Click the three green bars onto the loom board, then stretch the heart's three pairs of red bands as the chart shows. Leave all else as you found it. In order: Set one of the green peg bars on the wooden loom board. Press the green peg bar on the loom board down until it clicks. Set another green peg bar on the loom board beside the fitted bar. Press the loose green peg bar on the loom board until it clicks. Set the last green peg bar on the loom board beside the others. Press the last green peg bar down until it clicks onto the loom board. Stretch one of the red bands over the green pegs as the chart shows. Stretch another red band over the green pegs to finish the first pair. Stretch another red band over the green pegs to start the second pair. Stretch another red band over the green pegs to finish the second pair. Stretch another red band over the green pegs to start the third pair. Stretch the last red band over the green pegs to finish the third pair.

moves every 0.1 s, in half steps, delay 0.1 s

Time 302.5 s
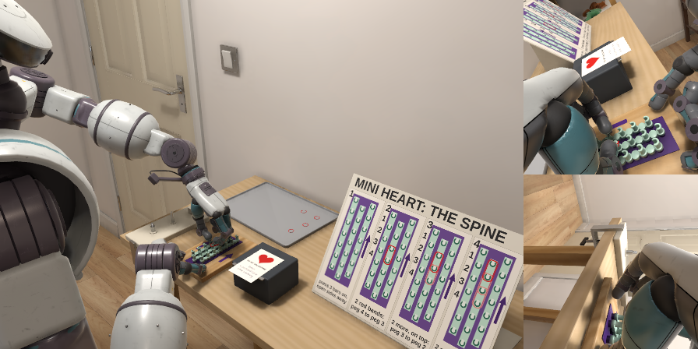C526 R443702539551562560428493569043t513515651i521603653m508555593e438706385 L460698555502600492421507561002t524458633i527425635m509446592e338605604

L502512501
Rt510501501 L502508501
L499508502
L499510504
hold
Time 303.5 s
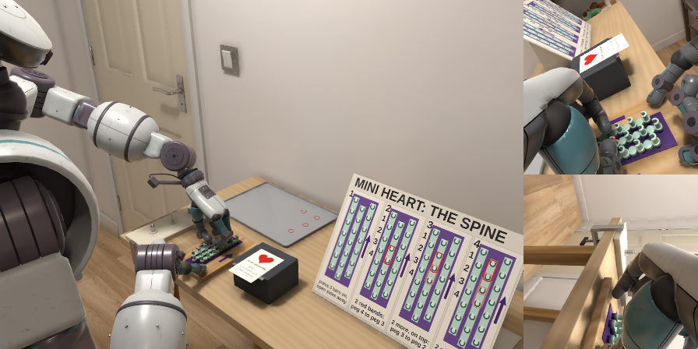C526 R443702539551562560428493569043t513515651i521603653m508555593e437707385 L459700555503600492421507561001t524457632i527425635m509446592e338604604

L500502500505500504500t500504503
L501496498511500506500
Rt511500500 L503496499
Ri505495501 L504498501502500501500t500500499
Lt500499499
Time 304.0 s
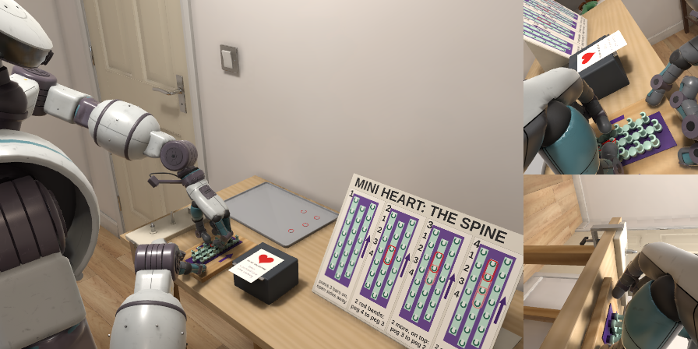C526 R443702539551562560428493569043t513515651i521604653m508555593e437707385 L459699555500600497421502561004t524460635i527425635m509446592e339603604

Lt500498499
hold
hold
Rt511501501 L499500502
hold
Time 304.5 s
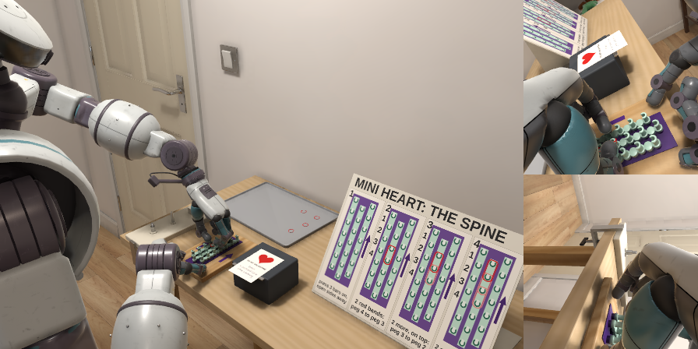C526 R443702539551562560427493568044t513515650i521603653m508555593e438707385 L459699555500600497421502561003t524459633i527425635m509446592e339603604

Rt511502502
hold
hold
Ri505495501 Lt500497500i501503500
Lt500495500i501505500
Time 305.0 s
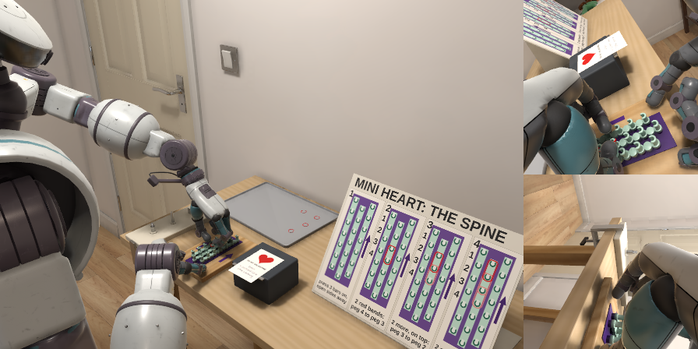C526 R443702539551562560428493569043t513515651i521603653m508555593e438707385 L459698555500600497421502561002t524459633i527425635m509446592e339603604

Rt512501501
Lt500496500i500505500
Lt500497500i500504501
Lt500496500i500505501
Lt500496500
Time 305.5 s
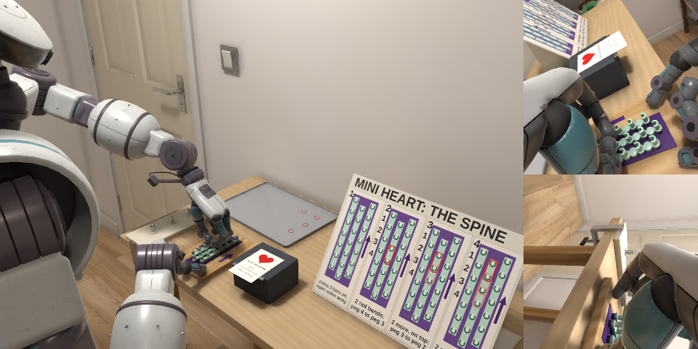C526 R443702539551562560428493569043t513515651i521603653m508555593e438707385 L459699555500600497421502561000t524452634i527432636m509446592e339603604

Lt500499499i501502499
Lt500497498i501504497m500500496
Lt500498498i501503498
Li500503499m500500496
Lm500500497
Lm500500497
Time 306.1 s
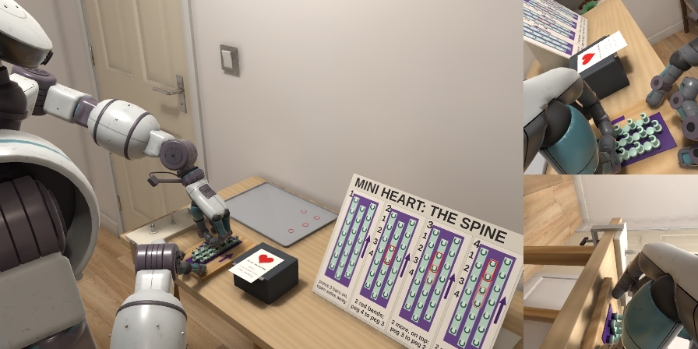C526 R443702539551562560428493569043t513515651i521603653m508555593e438707385 L459699555500600497421502561000t524451633i528435636m509446588e339603604

L502504501502500501500
Rt512500501 L504504499504500499500
L506506500504500499500t500498499
L503510503i500502499
L501510504
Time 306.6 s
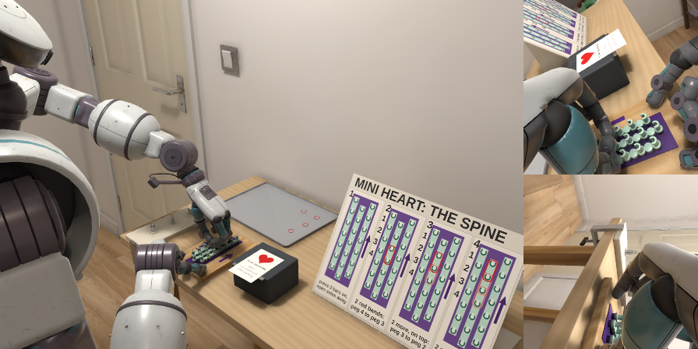C526 R443702539551562560428493569043t513515651i521603653m508555593e438707385 L460699554501600500421501561000t524451633i528435636m509446586e340603604

L498508506
Rt512500500 L496508507t501497498i501503498m500500501
L495508509t501496499i501504498
L495508509m500500502
Lt500496499
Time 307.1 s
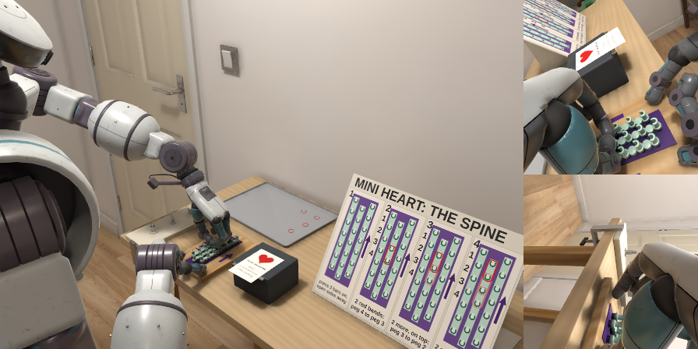C526 R443702539551562560427493568043t513515651i521603653m508555593e438707385 L459700555501600499421501561000t524450633i528435635m509446586e339603604

Li500505498
Ri506495500 Lt501496498i501506498
Lt501495498m500500499
L501508504t501496498i501505498
Rt512501502 L501508503t500500499i500500499m500500502
Lt500505500i499494500m500500505
Ri505495501 Lt500506501i499492501m500500506
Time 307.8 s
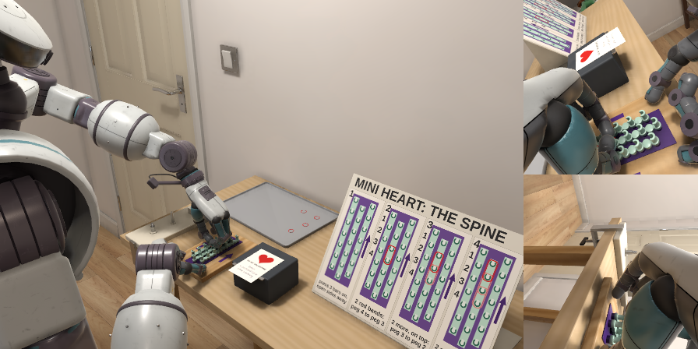C526 R443702539551562560428493569044t513515651i522603653m508555593e438707385 L459700555501600499421501561000t524450633i528435635m509446587e339603604

L501506503t500505501
Li499493502
Li499494502
Lt500502500
Li499498501
